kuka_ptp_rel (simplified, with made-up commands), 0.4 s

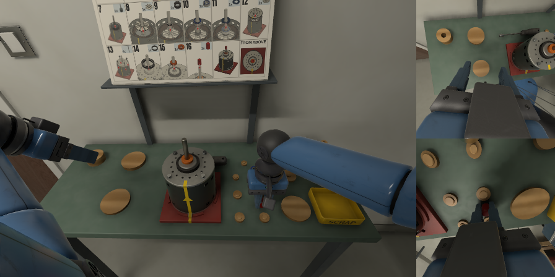R joints -31 11 62 0 -73 36, 421 -9 796, 0 -1 -100, -8 -100 1, 17. L joints 48 4 103 33 -93 -65, 452 444 1010, 53 -22 -82, -39 -92 0, 66. Torso joints 832. Base. Camera 106 140 1314, 77 -1 -64, -5 -100 -5

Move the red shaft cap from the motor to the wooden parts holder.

R: PTP_REL {A1 -0.01, A2 -0.20, A3 0.47, A4 -0.01, A5 -0.18, A6 0.04}
R: GRIP(33.8)
L: PTP_REL {A1 0.02, A2 -0.05, A3 0.07, A4 0.01, A5 -0.02, A6 -0.01}
